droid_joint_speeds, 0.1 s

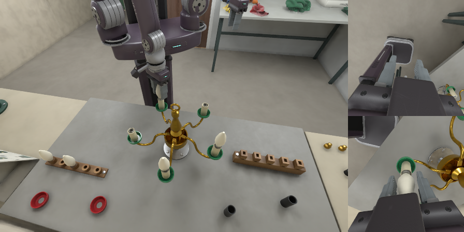R joints -26 14 38 115 -4 12 -84, 318 -64 203, 3 0 -100, 91 41 3, 46. L joints 87 -19 37 124 0 38 0, 72 412 330, 0 0 -100, 100 -5 0, 42. Torso joints 830. Base. Camera 846 -160 670, -62 18 -76, 31 95 -3

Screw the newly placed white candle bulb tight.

[0.08, 0.20, -0.03, -0.03, 0.42, -0.13, -2.56, 0.51, 0.00, 0.04, 0.14, -0.02, 0.00, -0.17, 0.01, 0.55, 0.045, 0.000, 0.000, 0.00]
